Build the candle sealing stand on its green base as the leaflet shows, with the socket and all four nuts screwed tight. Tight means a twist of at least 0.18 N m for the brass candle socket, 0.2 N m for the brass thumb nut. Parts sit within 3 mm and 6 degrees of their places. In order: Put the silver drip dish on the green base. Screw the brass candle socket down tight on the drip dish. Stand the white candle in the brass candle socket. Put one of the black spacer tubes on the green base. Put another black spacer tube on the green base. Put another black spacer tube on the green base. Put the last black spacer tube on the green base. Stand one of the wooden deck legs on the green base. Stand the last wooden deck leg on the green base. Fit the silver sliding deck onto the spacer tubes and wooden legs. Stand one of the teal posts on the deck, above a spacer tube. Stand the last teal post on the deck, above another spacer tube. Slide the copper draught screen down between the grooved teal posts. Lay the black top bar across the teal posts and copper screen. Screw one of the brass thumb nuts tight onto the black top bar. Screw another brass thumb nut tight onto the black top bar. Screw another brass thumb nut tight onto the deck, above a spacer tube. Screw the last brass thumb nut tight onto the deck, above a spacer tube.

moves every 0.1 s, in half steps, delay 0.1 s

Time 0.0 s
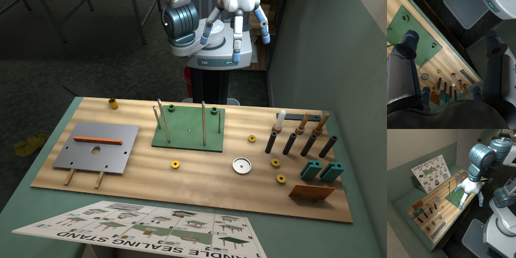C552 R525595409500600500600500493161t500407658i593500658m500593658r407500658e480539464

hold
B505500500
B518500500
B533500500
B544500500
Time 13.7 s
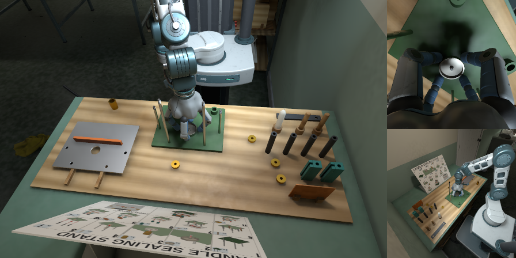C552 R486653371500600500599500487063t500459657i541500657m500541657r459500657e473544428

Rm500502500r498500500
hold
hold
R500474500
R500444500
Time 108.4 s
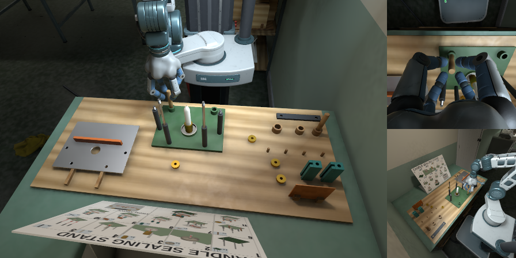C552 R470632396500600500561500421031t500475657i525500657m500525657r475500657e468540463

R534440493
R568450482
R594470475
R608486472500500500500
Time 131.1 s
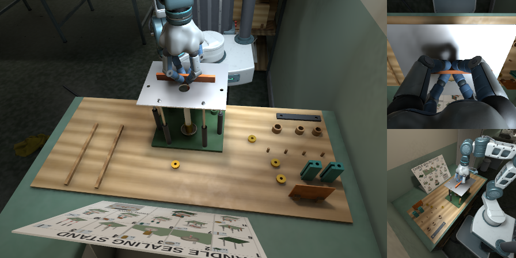C552 R488603379500600500561500421012t500485656i515500656m500516656r484500656e470539449

R500500500i460501466m498460467r539501470
R500520500i460501466m498460467r539501470
R501544501i460501466m498460467r539501470
R501560501i460501466m498460467r539501470
R500564500i460501466m498460467r539501470
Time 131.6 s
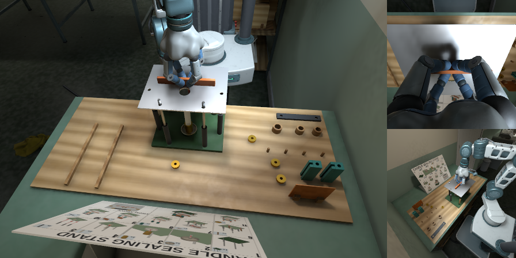C552 R488610379500600500561500421012t500485656i515500656m500516656r484500656e470539449

R500556500t499524485i460501466m498460467r539501470
R500544500t499524485i460501466m498460467r539501470
R500524503t499524485i460501466m498460467r539501470
Ri460501466m498460467r539501470
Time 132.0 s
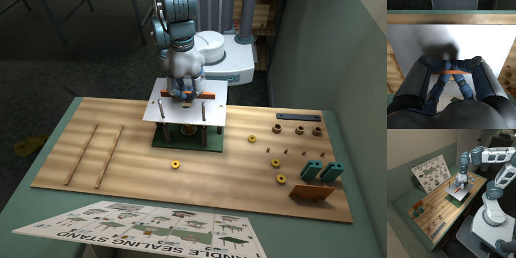C552 R488622379500600500561500421012t500485656i515500656m500516656r484500656e471539447

Rt499524485i460501466m498460467r539501470
Rt499524485i460501466m498460467r539501470
Rt499524485i460501466m498460467r539501470
R500498500t499524485i460501466m498460467r539501470
R500502500t499524485i460501466m498460467r539501470
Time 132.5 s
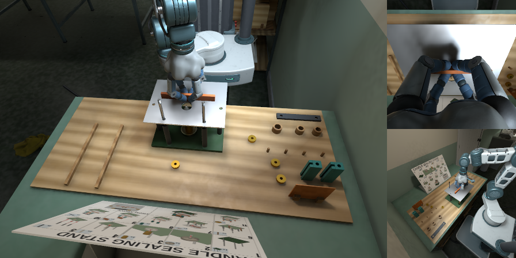C552 R488622379500600500561500421012t500485656i515500656m500516656r484500656e470539447

R500508500t499524485i460501466m498460467r539501470
R500508500t499524485i460501466m498459467r539501470
R500508500t499524485i460501466m498459467r539501470
R500508500t499524485i460501466m498459466r539501469
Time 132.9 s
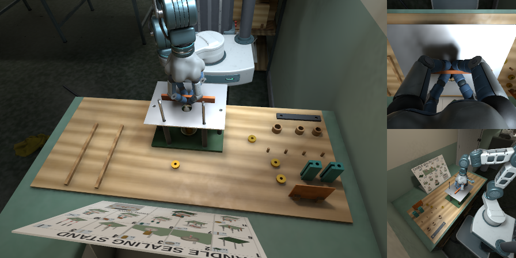C552 R488624379500600500561500421012t500485656i515500656m500516656r484500656e471539446

R500508500t499524485i460501466m498459466r539501469
R500508500t499524485i460501466m498459466r539501469
R500508500t499524485i460501466m498459466r539501469
R500508500t499524485i460501466m498459466r539501469
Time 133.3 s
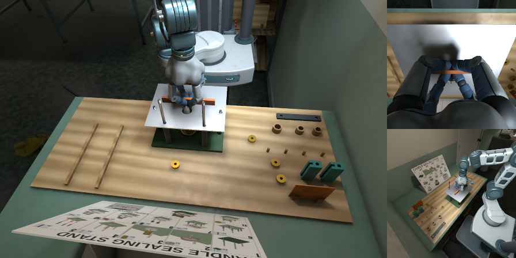C552 R488627379500600500561500421012t500485656i515500656m500516656r484500656e471539445

R500504500t499523485i460501466m498459466r539501469
Rt499524485i460501466m498459466r539501469
Rt499524485i460501466m498459466r539501469
Rt499523485i460501466m498459466r539501469
Rt499523485i460501466m498459466r539501469
R500496500t499523485i460501466m498459466r539501469
Rt499523485i460501465m498459466r539501469
Rt499523485i460501465m498459466r539501469
Rt499523485i460501466m498459466r539501469
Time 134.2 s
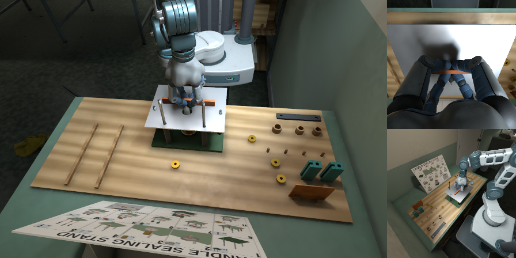C552 R488627379500600500561500421012t500485656i515500656m500516656r484500656e471539445

R500500500t499520488i465501472m498464472r535501475
Rt500509496i483501491m499483491r516501492
Rt500499500i501500500m500501500r499500500
Rt500497500i503500500m500503500r497500500
Rt500496500i504500500m500504500r496500500
Rt500491500i510500500m500508500r491500500
Rt500490501i511500500m500509501r490500501
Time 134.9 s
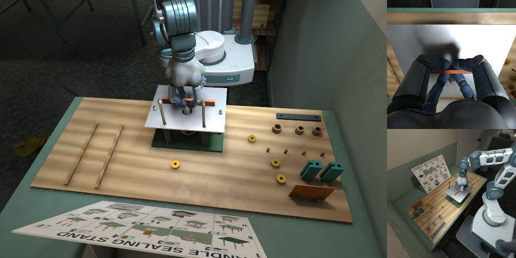C552 R488627379500600500561500421021t500481656i519500657m500520657r480500657e471539445

Rt500493501i508500500r494500501
Ri503500500m500502500
Rt500500501r501500500
Rt500501500i499500500m500499500r501500500
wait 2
R500478500t500499500m500501500
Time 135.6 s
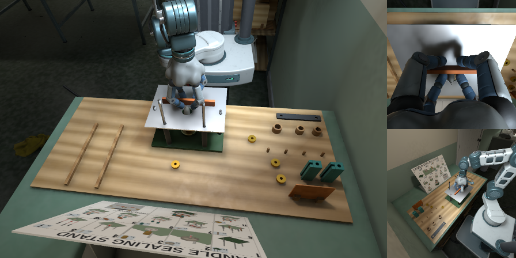C552 R488627379500600500561500421035t500473657i527500657m500527657r473500657e471539445

R500450500t500499500r499500500
R503420500
R510406496500498500500
R530406483501492501500
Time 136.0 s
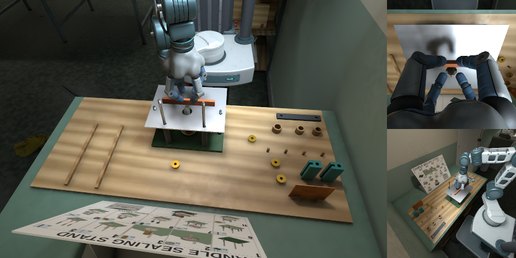C552 R488616379500600499561499421037t500472657i527500657m500528657r472500657e470539449

R552420468501486501500
R574452453503482500500
R587484446501478499500
R594504442500476500500
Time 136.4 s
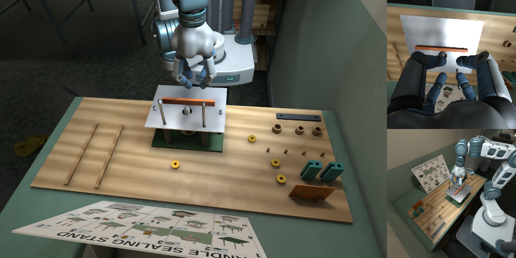C552 R499602372500600500569500427037t500472657i527500657m500528657r472500657e476539438

R595512441500474500500
R594514442500474500500
R594514442500476500500
R592514443497476500500
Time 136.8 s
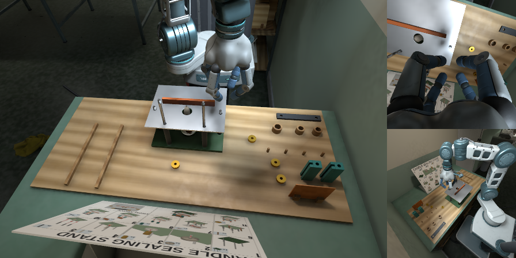C552 R519604360500600501581501441037t500472657i527500657m500528657r472500657e488540421

R594514442497476500500
R592514443499476499500
R594514442499476499500
R594514442499476499500
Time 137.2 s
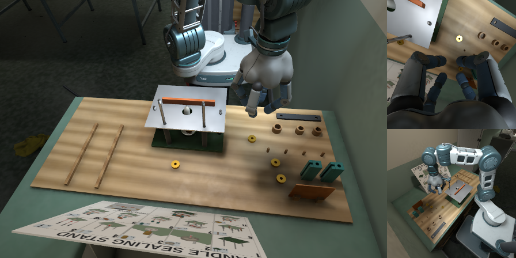C552 R536606349500600501589501454037t500472657i527500657m500528657r472500657e498543410

R594514442499476499500
R592514443499476499500e574544433
R592516443497476500500
R588528445497478500500
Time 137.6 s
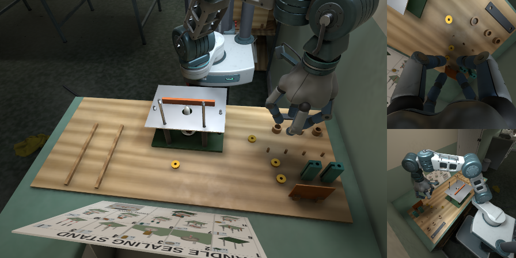C552 R558610336500600501596501472037t500472657i527500657m500528657r472500657e519553392

R582544450499480499500e575544454
R561566462499484499500e557534471
R538580476499490499500e532528481
R515572486e510520490
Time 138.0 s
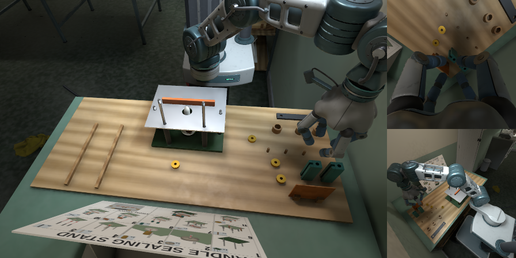C552 R573621327499600501599501486037t500472657i527500657m500528657r472500657e531561384

R503554494
R500528500
hold
hold
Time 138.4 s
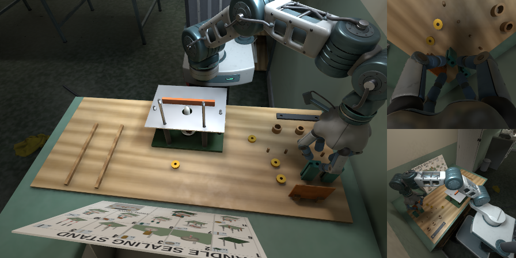C552 R574630326500600500599500486037t500472657i527500657m500528657r472500657e531563384

hold
hold
R499522501500498500500
R500542503500496500500
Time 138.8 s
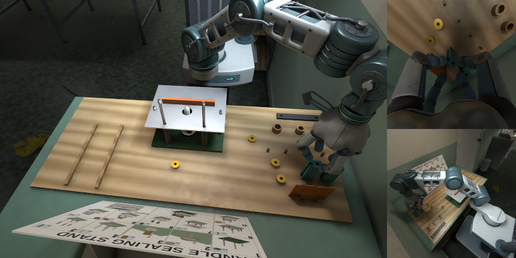C552 R574631326500600500599500486037t500472657i527500657m500528657r472500657e531563384

R501548501
R500540500
R499524501
hold
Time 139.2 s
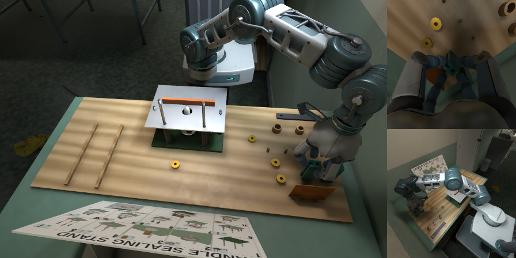C552 R574640326500600500599500488037t500472657i527500657m500528657r472500657e531564383

hold
hold
hold
Rt500505500i496500500m500496500r505500500
hold
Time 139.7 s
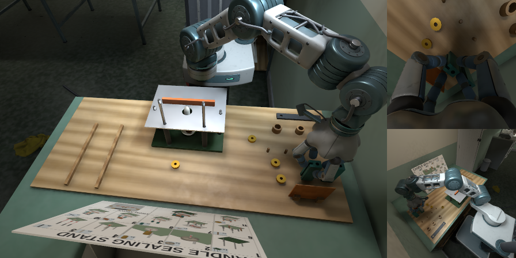C552 R574640326500600500599500488036t500472657i527500657m500528657r472500657e531564383

Rt500505500i496500500m500496500r505500500
Rt500505500i496500500m500496500r505500500
Rt500500499i496500500m500501500r505500500
Rt500499500i496500501r505500500
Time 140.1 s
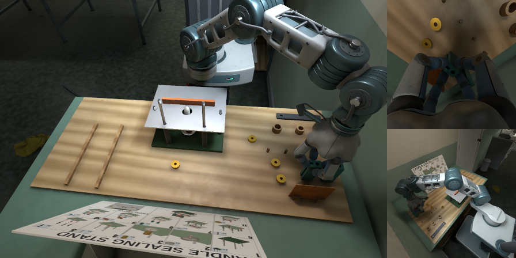C552 R574640326500600500599500488028t500477658i523500657m500524658r478500657e531564383

Ri496500500m500500499r505500500
Ri495500500r500500499
Rt500503499i496500498m500496499r504500498
Rt500508497i490500495m500489496r511500495
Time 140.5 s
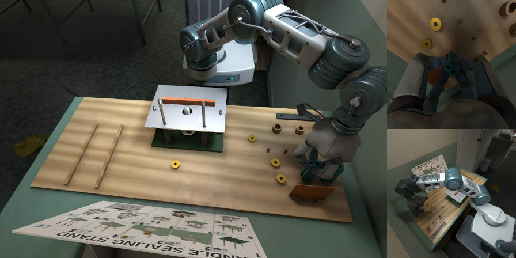C552 R574640326500600500599500488030t500476658i519500658m500525657r481500658e531564383

Rt500509496i487500493m500486494r515500493
hold
Rm500488495r513500494
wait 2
R500474500
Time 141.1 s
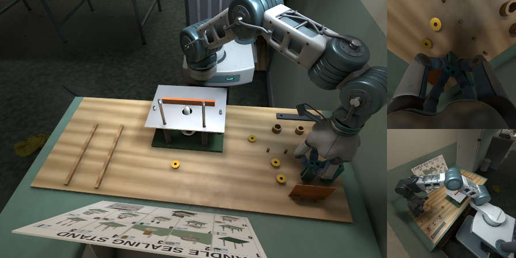C552 R574640326500600500599500488026t500478657i518500657m500523657r482500657e531564383

R497448500500502500500
R479428504500518500500
R455424507500536500500m500487494r514500493
R425432510500558500500t500509496i486500492m500485493r516500492
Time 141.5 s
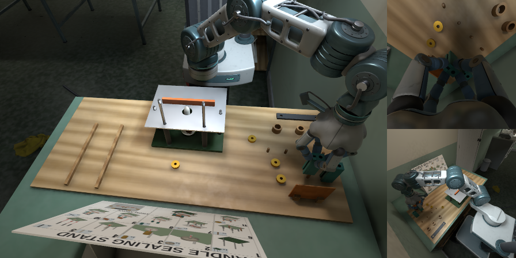C552 R571629327500600500598500480026t500478657i518500657m500523657r482500657e530561385

R408446513500572500500t500510495i484500491m500483492r518500491
R401454514501580501500i483500491r519500490
R402456515501580501500
R402456515500580500500
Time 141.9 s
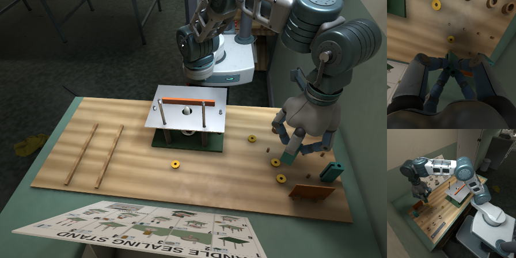C552 R552618329500600500575500434025t500479657i517500657m500523657r482500657e518553391

R400454517500582500500
R400454517501582499500
R402456518503582500500
R403456523501580501500e449486537
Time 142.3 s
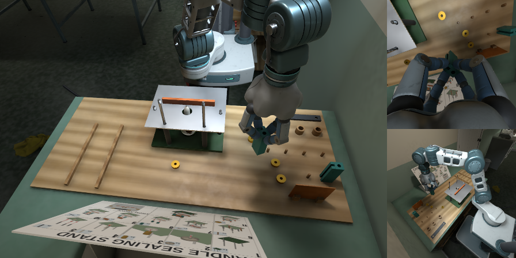C552 R529608333500600499518499402025t500479657i517500657m500523657r482500657e503545401

R403454528501582501500e449486540
R406454534500582500500
R407456535501582499500
R411458540501580499500e483482549
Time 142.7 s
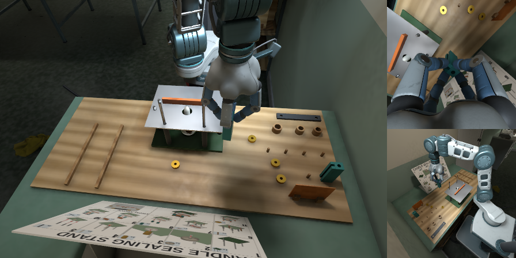C552 R512599339500600499467499406025t500479657i517500657m500523657r482500657e495543407

R410458544500580500500e489482552
R414460548501582501500i484500492m501482492
R412460550501582501500
R411456548501580501500
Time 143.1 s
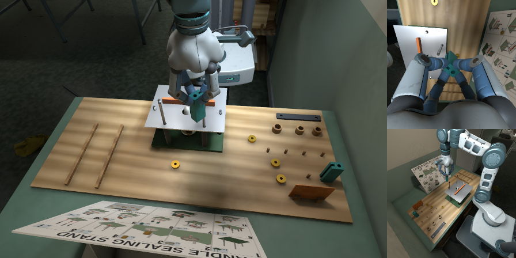C552 R494590348500600499420500440025t500479657i517500657m500523657r482500657e491539418

R414456548500580500500
R415456547500580500500
R418462544503576500500
R442488532503554500500
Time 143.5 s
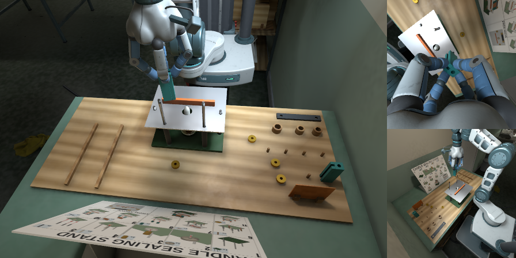C552 R475581358500600499400500493025t500479657i518500657m500523657r482500657e488539425

R468514516501528501500
R489518505501510501500m501482491
hold
hold
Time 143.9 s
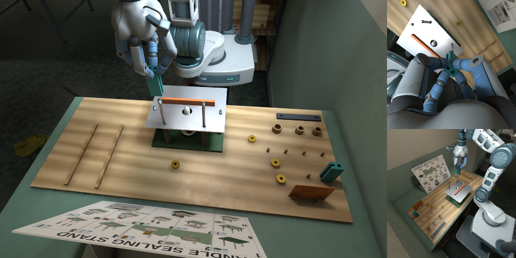C552 R469583361500600500401500513025t500479657i518500657m500523657r482500657e487539428

hold
hold
R503502497
R506504495
R507504493
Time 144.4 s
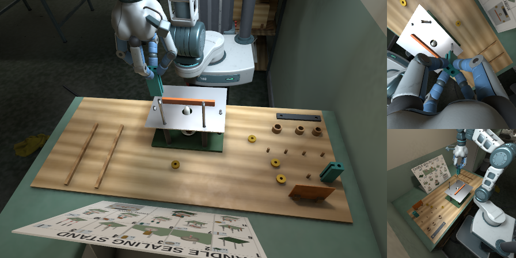C552 R469583361500600500401500513025t500479657i518500657m500523657r482500657e487539428

R506504492t500509496m501482491
R504506493m501482491
R504508496m501482491
R501510499m501482491
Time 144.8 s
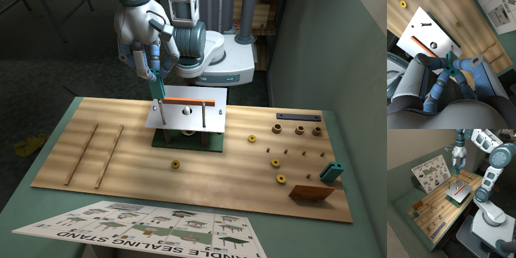C552 R471584359500600500401500513025t500479657i518500657m500523657r482500657e487539427

R500510500m501482490r519501489
R499510501m501482490
R500510500i485501492m501482491
R500510500m502482491
